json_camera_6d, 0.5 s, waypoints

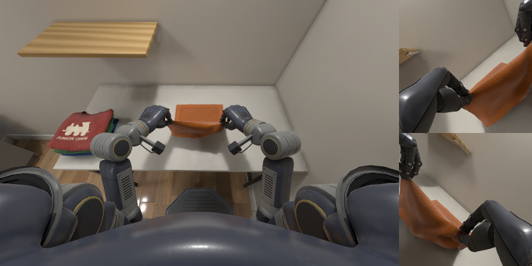R 95 -43 530, -26 15 96, -34 -94 6, 2, tips 13 36 125, 19 52 126, 5 53 127, -13 48 122, -28 49 109. L -120 -43 530, 23 14 96, -29 96 -7, 0, tips 11 -45 124, 20 -47 125, 4 -60 127, -13 -48 122, -27 -49 109. Base. Head 0 60. Camera 585, 0 -50 -87
{"right": {"position": [0.095, -0.043, 0.530], "rotation": [-0.907, 0.306, -0.290, -0.335, -0.940, 0.057], "gripper": 0.002, "thumb": [0.013, 0.036, 0.125], "index": [0.019, 0.052, 0.126], "middle": [0.005, 0.053, 0.127], "ring": [-0.013, 0.048, 0.122], "little": [-0.028, 0.049, 0.109]}, "left": {"position": [-0.120, -0.043, 0.530], "rotation": [0.930, 0.263, -0.258, -0.289, 0.955, -0.066], "gripper": 0.000, "thumb": [0.011, -0.045, 0.124], "index": [0.020, -0.047, 0.125], "middle": [0.004, -0.060, 0.127], "ring": [-0.013, -0.048, 0.122], "little": [-0.027, -0.049, 0.109]}, "base": [0.000, 0.000, 0.000], "head": [-0.001, 1.046]}

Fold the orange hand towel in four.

{"right": {"position": [0.096, -0.043, 0.530], "rotation": [-0.907, 0.306, -0.289, -0.335, -0.940, 0.057], "gripper": 0.000, "thumb": [0.019, 0.067, 0.111], "index": [0.020, 0.033, 0.118], "middle": [0.005, 0.042, 0.121], "ring": [-0.013, 0.047, 0.122], "little": [-0.028, 0.050, 0.109]}, "left": {"position": [-0.120, -0.043, 0.530], "rotation": [0.930, 0.262, -0.258, -0.288, 0.955, -0.067], "gripper": 0.000, "thumb": [0.019, -0.075, 0.111], "index": [0.019, -0.032, 0.117], "middle": [0.005, -0.046, 0.121], "ring": [-0.013, -0.048, 0.121], "little": [-0.027, -0.049, 0.109]}, "base": [-0.047, 0.009, -0.003], "head": [-0.003, 1.044]}
